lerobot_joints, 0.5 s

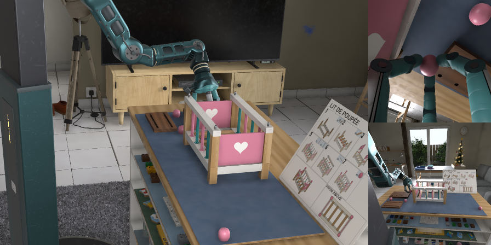R joints 7 23 70 -46 -94 -78, 514 -148 92, 12 -14 -98, 32 94 -9, 24, tips 0 -21 151, 17 10 151, -18 10 151. Torso joints 773. Base. Camera -617 -1673 795, 52 77 -36, 84 -54 4
{"j1.pos": 6.5, "j2.pos": 23.2, "j3.pos": 69.8, "j4.pos": -46.3, "j5.pos": -93.7, "j6.pos": -77.8, "grip.pos": 16, "thumb_x.pos": 0.0, "thumb_y.pos": -20.8, "thumb_z.pos": 151.4, "index_x.pos": 17.5, "index_y.pos": 10.1, "index_z.pos": 151.3, "middle_x.pos": -17.5, "middle_y.pos": 10.1, "middle_z.pos": 151.3, "t1.pos": 773.1, "forward.pos": 0.0, "left.pos": 0.0, "turn_left.pos": 0.0}

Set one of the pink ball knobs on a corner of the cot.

{"j1.pos": 6.5, "j2.pos": 23.2, "j3.pos": 69.5, "j4.pos": -46.2, "j5.pos": -93.4, "j6.pos": -77.5, "grip.pos": 7, "thumb_x.pos": 0.0, "thumb_y.pos": -11.4, "thumb_z.pos": 147.4, "index_x.pos": 5.0, "index_y.pos": 3.2, "index_z.pos": 145.2, "middle_x.pos": -5.0, "middle_y.pos": 3.0, "middle_z.pos": 145.1, "t1.pos": 824.0, "forward.pos": 0.0, "left.pos": 0.0, "turn_left.pos": 0.0}
